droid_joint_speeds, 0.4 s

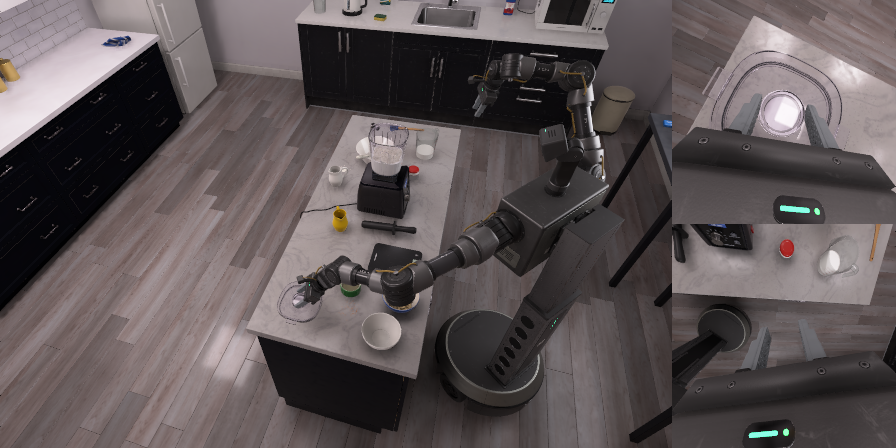R joints 145 16 -124 81 -71 43 -84, 579 -182 478, 25 7 -96, 81 -55 18, 40. L joints 21 88 -39 74 -39 -20 -58, 430 849 91, 39 51 -77, 79 -61 0, 60. Torso joints 772. Base. Camera -440 1188 1490, 58 -35 -73, -55 -83 -4

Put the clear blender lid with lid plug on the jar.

[0.00, 0.00, 0.00, 0.00, 0.00, 0.00, 0.00, 0.64, 0.21, 0.13, 0.25, 0.53, -0.46, -0.09, 0.02, 0.55, 0.000, 0.000, 0.000, 0.000]
